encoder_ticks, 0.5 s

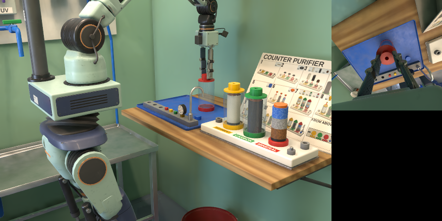R joints -6 46 6 77 -5 58 21, 615 96 171, -1 0 -100, -15 -99 0, 39. Torso joints 428. Base. Camera -385 -1095 479, 52 80 -29, 83 -56 -3
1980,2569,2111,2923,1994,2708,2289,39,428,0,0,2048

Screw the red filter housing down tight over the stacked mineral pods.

1981,2518,2113,2891,2000,2791,2284,30,428,0,0,2048
